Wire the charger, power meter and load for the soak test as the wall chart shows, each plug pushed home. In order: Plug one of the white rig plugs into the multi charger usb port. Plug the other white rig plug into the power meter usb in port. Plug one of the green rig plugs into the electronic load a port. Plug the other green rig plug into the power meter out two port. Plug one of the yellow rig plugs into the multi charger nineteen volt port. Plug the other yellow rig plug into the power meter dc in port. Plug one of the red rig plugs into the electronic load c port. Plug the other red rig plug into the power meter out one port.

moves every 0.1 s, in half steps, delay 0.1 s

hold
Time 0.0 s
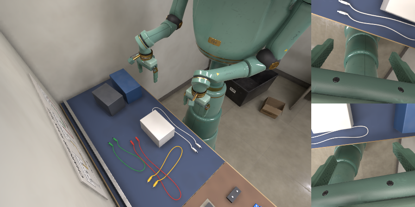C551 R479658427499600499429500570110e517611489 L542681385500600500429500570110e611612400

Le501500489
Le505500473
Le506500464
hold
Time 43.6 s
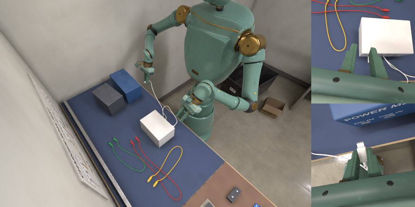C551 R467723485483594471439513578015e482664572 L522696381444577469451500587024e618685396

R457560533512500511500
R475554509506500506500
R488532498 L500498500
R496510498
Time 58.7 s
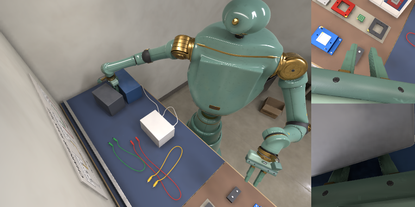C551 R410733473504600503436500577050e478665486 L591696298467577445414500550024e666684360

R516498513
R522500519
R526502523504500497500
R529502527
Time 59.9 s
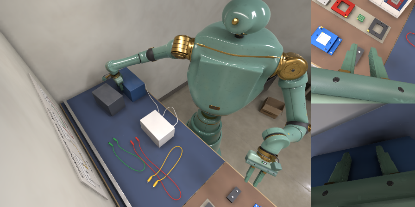C551 R417732479505600504437500577050e485666492 L591696298467577445414500550024e666684361

hold
R517502518
R523502521
hold
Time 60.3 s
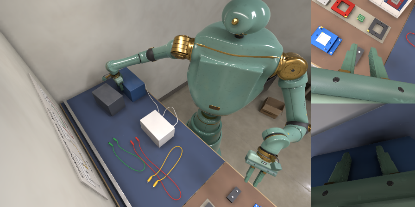C551 R417733479505600504437500578050e485666492 L591696298467577445414500550024e666684361

R516502516
R503502499503498499500
R491502484499498502500
R489500462495498504500
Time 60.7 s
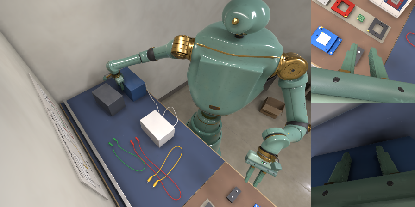C551 R419733480505600504437500578050e486666493 L591696298467577445414500551024e666684360

R494498449493498508500
R499500443492498511500
R505500446490500510500
R504500447491500509500
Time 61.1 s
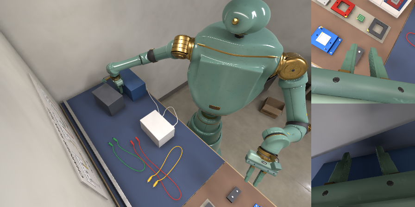C551 R417733472500600501436500577050e487668492 L591696298467577445414500551024e666684360

R501498453493500508500
R493498467495500504500
R487500482
R486500488
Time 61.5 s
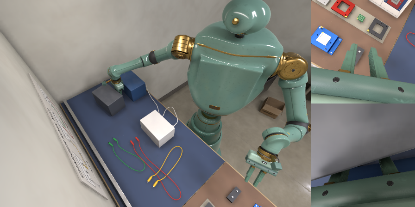C551 R417733461494600495436500577050e488670490 L591696298467577445414500550024e666684361

R481500485499500502500
R476500482
R471500478
R466500475
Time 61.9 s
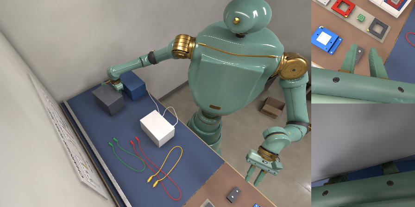C551 R416733460495600495434500575051e486670489 L591696299467576445414499551024e666684360

R466498475
R465498472
R463498471
R464498469
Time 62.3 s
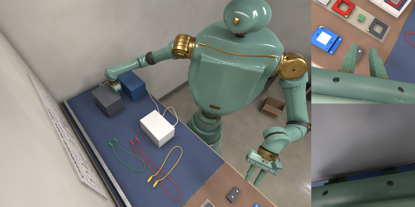C551 R413733458496600496434500575050e482669486 L591696299467576445414499551024e666684360

R467496468
R467494468
R465492467
hold
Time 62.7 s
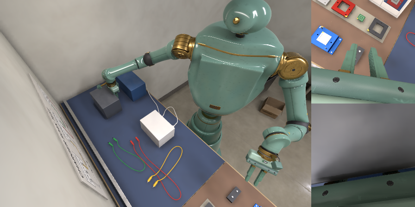C551 R411734456497600497435500576050e478669483 L591696299467576445414499551024e666684360

hold
R489494487494502506500e507510499
R500492496
R507492504496502503500
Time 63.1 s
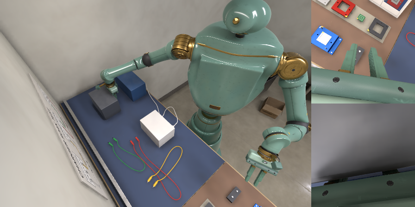C551 R409733454496600497436500576050e478669482 L591696299467576445414499550024e666684360

R513494509
R512496511
hold
hold
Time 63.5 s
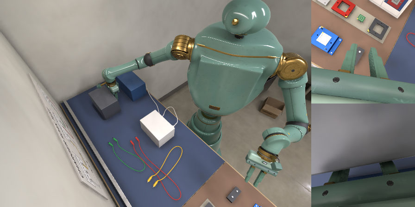C551 R410732455495600496436500577050e480670484 L591696298467577445414500550024e666685360

hold
hold
hold
R502500501
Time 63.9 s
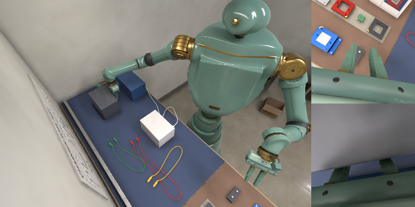C551 R411732456495600495436500577050e481670485 L591696298467577445414500550024e666685360

hold
hold
hold
Re504510493
Re510526478
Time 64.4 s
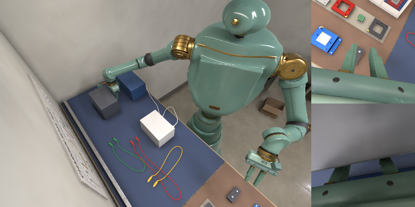C551 R411732456495600495436500577050e481670485 L591696298467577445414500550024e666685360

Re515538465
Re513540459
Re510534465
hold
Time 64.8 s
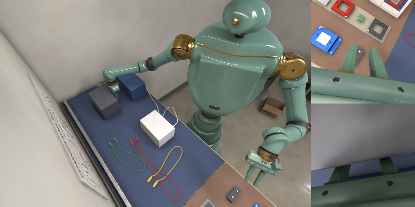C551 R411732456495600495436501577050e483677479 L591696298467577445414500550024e666684360

R500500500
hold
hold
R505474503500500500474
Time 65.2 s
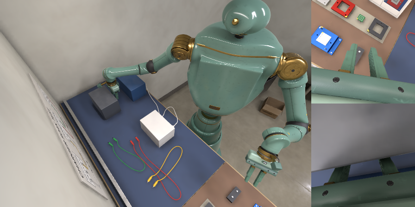C551 R411732456495600495436500577050e484679476 L591696298467577445414500550024e666685360

R507448504
R511422497500504500500
R514410478500512500500
R514420441499528502500e482482504
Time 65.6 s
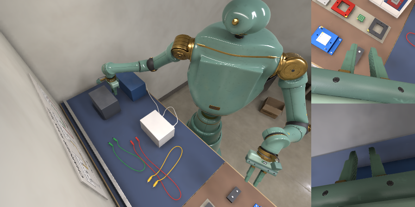C551 R413720455494600496438500579024e484677479 L591696298467577445414500550024e666685360

R511442408499540502500e471484486
R510460385499548502500e461482476
R512474381497550501500e456480472
R513484380496550503500e455480462
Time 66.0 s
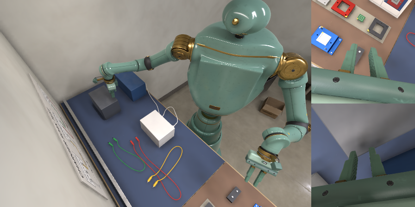C551 R415710439491600497459499591024e479673478 L591696298467577445414500550024e666685360

R512492377498550504500e454480450
R513498375498550504500e452480437
R512506377498550504500e457486429
R511520383497552505500e469500415
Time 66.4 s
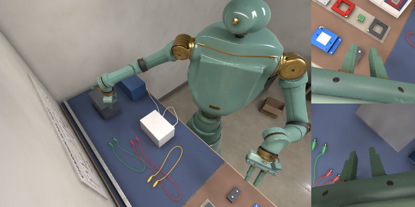C551 R418708410488599501499499600024e469669468 L591696298467577445414500550024e666684361

R512536386499554506500e485514403
R512556395500552504500e505528395
R510570405500550504500
R511580417499546506500
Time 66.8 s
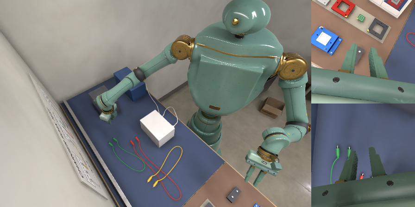C551 R420717387487599507536498593024e465671448 L591696298467577445414500550024e666685360

R510584431499542506500
R507576454498528504500
R503560477499512502500
R502536492499504502500
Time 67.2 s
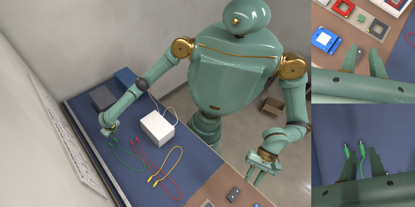C551 R421732375487599511558499582024e470675430 L591696298467577445414500550024e666684360

hold
hold
hold
R501520498
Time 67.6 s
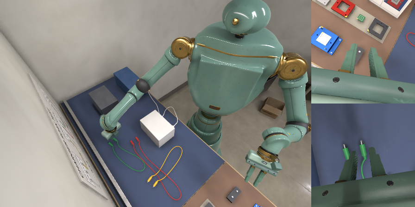C551 R421736374487599511559499580024e471676428 L591696298467577445414500550024e666684360

R502538496
R504544497
R502536501
R500522500
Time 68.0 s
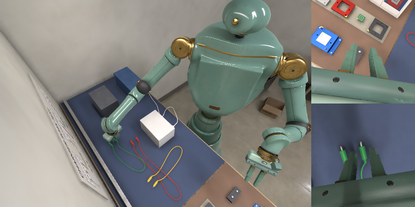C551 R422744374487599511559499581024e472676425 L591696298467577445414500550024e666684360

R500506500
hold
hold
hold
hold
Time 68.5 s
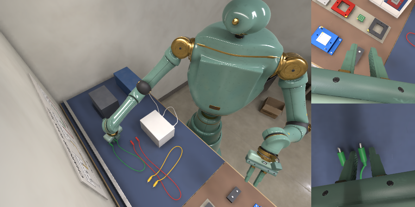C551 R422746374486599511559500581024e472677425 L591696298467577445414500550024e666684360

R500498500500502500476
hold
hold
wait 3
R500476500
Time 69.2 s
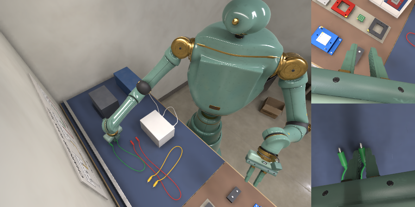C551 R422745374487599511560500580010e472677425 L591696298467577445414500550024e666684360

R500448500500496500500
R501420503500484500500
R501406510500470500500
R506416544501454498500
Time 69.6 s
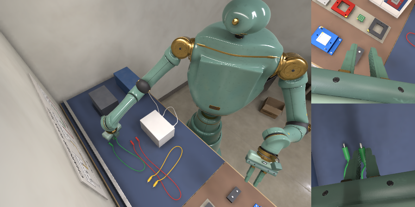C551 R422738374486598510558500582011e471676428 L591696298467577445414500550024e666684360

R512440582501442498500
R519470608501442498500
R522488614501446498500
R528496616502448496500
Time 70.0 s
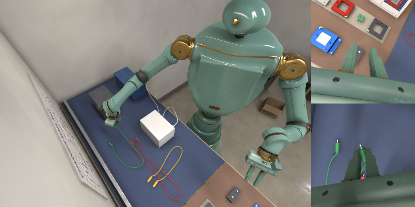C551 R423723385482598504527501596010e468674450 L591696298467577445414499551024e666684360

R535498615502448496500e536478627
R543498621501448498500e560488624
R546498630503450499500e581492619
R534498643503450499500e595488611
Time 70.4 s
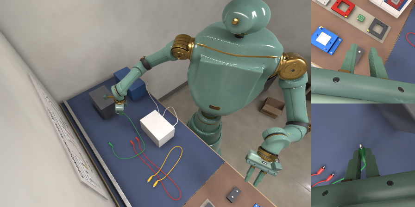C551 R431722412483598496484501599010e476670478 L591696298467577445414499551024e666684360

R514498646503450499500e593484592
R478504625502452501500
R448510592502456501500
R445524554503466499500
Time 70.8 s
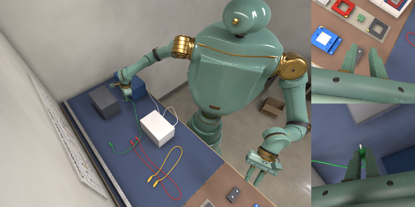C551 R434722440485598491450501587010e493668497 L591696298467577445414499551024e666684360

R461532526502480501500
R482524508
R495508504499498502500
hold
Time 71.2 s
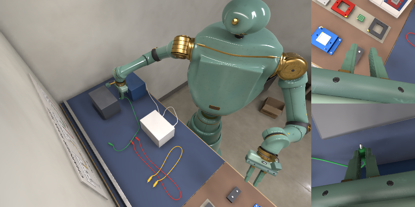C551 R425727448487599489436500577010e492668495 L591696298467577445414500551024e666684360

R500500500
hold
hold
hold
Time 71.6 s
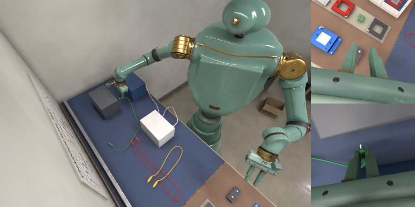C551 R425727448487598489436500577010e492668495 L591696298467577445414500550024e666684360

R498500499
hold
hold
hold
R493518496501500498500
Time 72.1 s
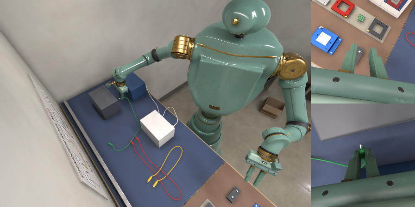C551 R425727448487598489436500577010e492669495 L591696298467577445414500550024e666684360

R487540495
R483548493503498499500
R489542492
R494524494
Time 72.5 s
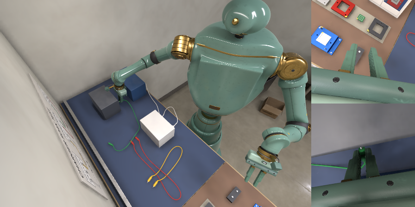C551 R422735446488599490435500576010e490671492 L591696298467577445414500550024e666684360

R500508500
hold
hold
hold
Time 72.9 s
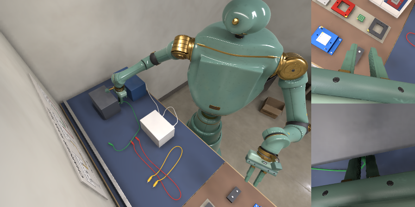C551 R422738446488599490435500576010e489672490 L591696298467577445414500550024e666684360

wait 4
R498500499500500500508
R496500495
R494500494
R494498494
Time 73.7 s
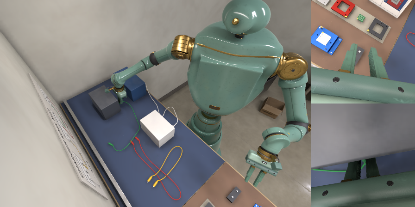C551 R421738445488599490435500576011e489672489 L591696298467577445414500550024e666684360

R494498494
R494498494
R496494498
R500490500
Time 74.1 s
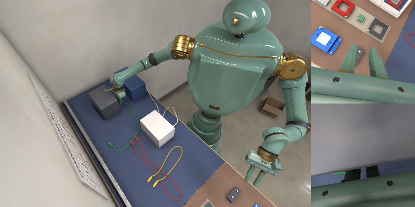C551 R420738444488599490435500576011e487672488 L591696298467577445414500550024e666684360

R500488500
R500486500
hold
hold
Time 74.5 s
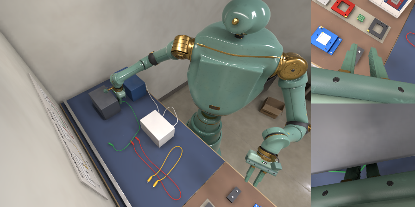C551 R420736445488599490435500576012e487671489 L591696298467577445414500550024e666684360

hold
R498496499501500498490
R499496497507500490500e476494485
R496496495511502488500
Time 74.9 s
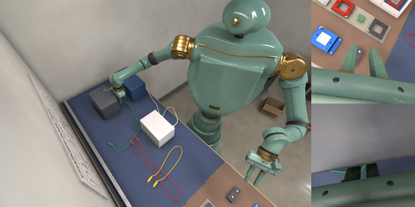C551 R420736445490599491435500576011e487671489 L591696298467577445414500550024e666684360

R494496494
R492498493501500498500
R489498492
R489498492
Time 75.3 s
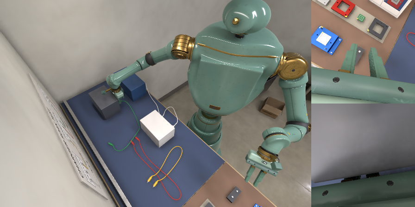C551 R420736444496600496435500576010e482670486 L591696298467577445414499551024e666684361

hold
hold
hold
hold
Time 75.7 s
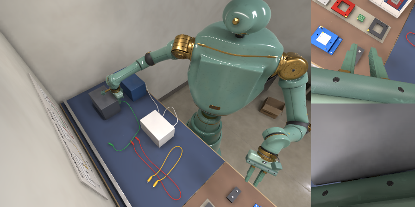C551 R419736444496600496435500576010e481669485 L591696298467577445414499551024e666684361

R498498499
R502498501
R504498502
hold
hold
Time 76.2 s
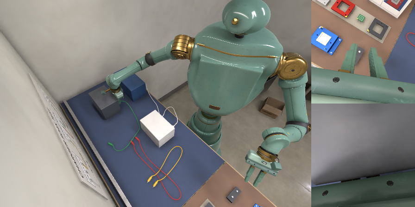C551 R419736444495600496435500576010e482670486 L591696298467577445414500550024e666684361

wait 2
R498498499
R496500495
R494500494
R492500493
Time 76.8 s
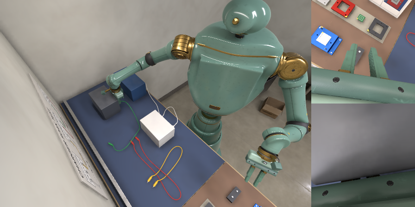C551 R419736444495600496435500576010e481670485 L591696298467577445414500550024e666684360

hold
R490500493
hold
hold
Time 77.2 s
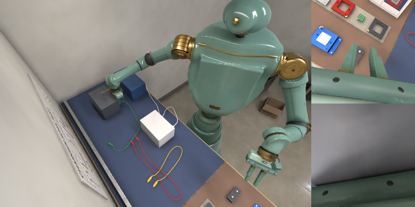C551 R419736443495600496435500576010e481670485 L591696298467577445414499551024e666684361

hold
R498500499
R501500503
R503498504
hold
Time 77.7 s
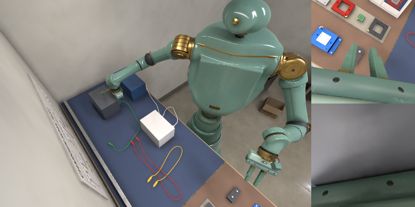C551 R419736443495600496435500576010e481670485 L591696298467577445414500550024e666684361

R502498501
hold
hold
R502498501500500500514
hold
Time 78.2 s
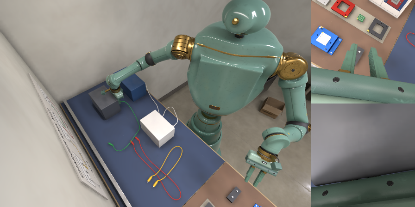C551 R419736443494600495435500576010e482670486 L591696298467577445414500550024e666684361

hold
R502500501
hold
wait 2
Re507514492
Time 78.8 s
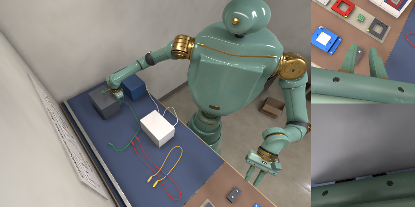C551 R419736444494600495436500576024e482670486 L591696298467577445414500550024e666684361

Re517536477
Re526550464
Re527552455
R500500500e523548453
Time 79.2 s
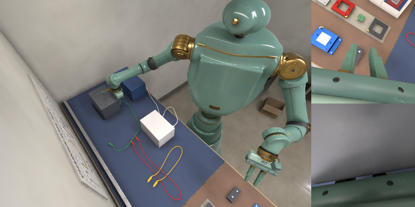C551 R419736444495600495435500576024e485676482 L591696298467577445414500550024e666684360

Re514530466
hold
hold
hold
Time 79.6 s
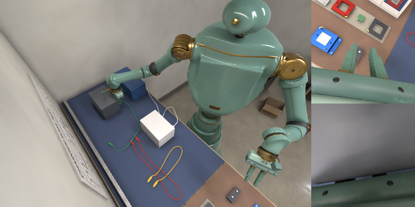C551 R419736444495600495435500576024e489682475 L591696298467577445414500550024e666684360

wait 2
R502496501
R504474502
R505448498500502500500
R513420484499510502500
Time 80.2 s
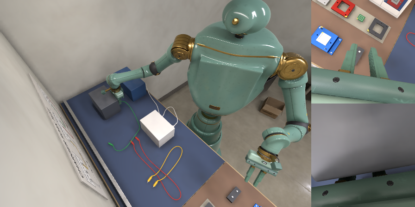C551 R419735444494600495436500577024e489682476 L591696298467577445414500550024e666684360

R520402463498520504500
R518406421495534504500
R508426384494544506500e445476472
R499458356493550508500e438486441
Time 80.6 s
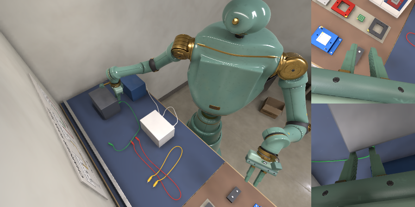C551 R422718439491600495444499583024e485678480 L591696298467577445414500550024e666684360

R496496357496550507500e446498423
R489516369497550510500e459506412
R480522382496550511500e471510402
R476524389496550511500e480510394
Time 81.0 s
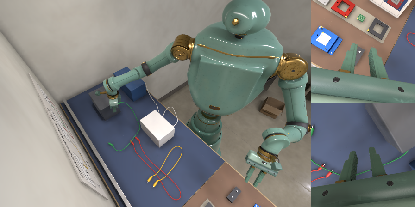C551 R422713407483599498481499598024e474676464 L591696298467577445414500550024e666685360

R479524393499550511500e488508389
R481532392498550512500e499508381
R487544395500550513500e509502379
R493558400500548512500e512494381
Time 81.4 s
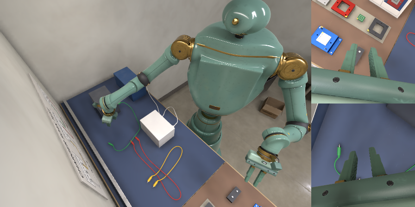C551 R417719385477597505517499598024e471678441 L591696298467577445414500550024e666684360

R496566416501542510500e512484390
R497566443501528507500
R499554472499512506500
R500532491
